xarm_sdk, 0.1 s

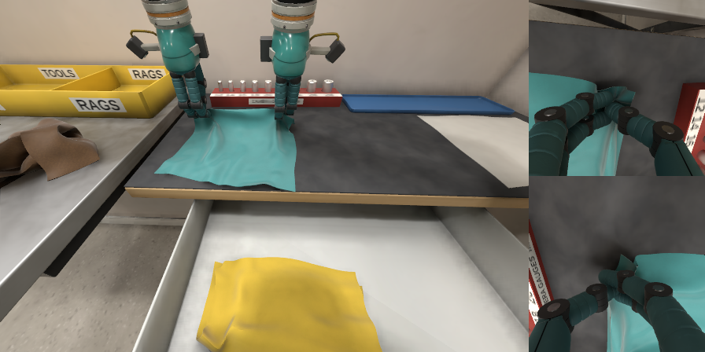R 557 -25 883, 22 0 -98, -98 0 -22, 0, tips 0 -4 140, 12 -10 141, -12 3 144. L 566 152 885, 21 0 -98, 98 1 21, 0, tips 0 -3 142, 12 -12 145, -12 -12 144. Base. Head 2 44. Camera 190 3 1046, 72 3 -69, 4 -100 0
right.set_servo_cartesian([556.6, -25.3, 883.2, -167.2, -0.2, -90.1])
right.set_gripper_position(0)
right.move_thumb(0.0, -4.2, 140.3)
right.move_index(11.5, -10.2, 141.3)
right.move_middle(-11.5, 3.4, 143.8)
left.set_servo_cartesian([566.0, 152.3, 885.3, 167.8, 0.3, 90.6])
left.set_gripper_position(0)
left.move_thumb(0.0, -2.7, 142.0)
left.move_index(11.5, -11.9, 144.8)
left.move_middle(-11.5, -12.1, 144.0)
base.move(0.0, 0.0, 0.0)
head.move(2.0, 43.9)

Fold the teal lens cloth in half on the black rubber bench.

right.set_servo_cartesian([575.4, -25.7, 874.1, -166.1, -0.2, -90.2])
right.move_thumb(0.0, 14.5, 128.4)
right.move_index(11.5, -24.7, 131.3)
right.move_middle(-11.5, -13.9, 133.3)
left.set_servo_cartesian([585.8, 153.0, 876.3, 166.2, 0.3, 90.6])
left.move_thumb(0.0, -26.1, 124.2)
left.move_index(11.5, 9.3, 133.9)
left.move_middle(-11.5, 7.2, 135.1)
base.move(-0.1, 0.0, 0.0)
